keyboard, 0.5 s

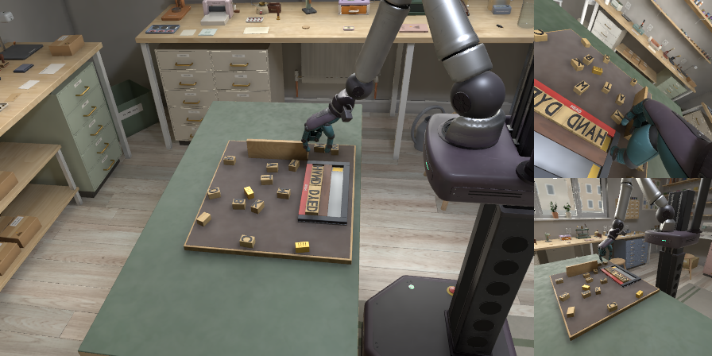R 102 793 1144, 0 100 0, -98 0 19, 26, tips 15 18 124, 15 76 125, 6 43 74, -10 40 66, -22 39 59. Base. Camera 901, -4 62 79, 100 7 0

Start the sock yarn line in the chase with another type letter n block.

> d14 f11 w97 e4
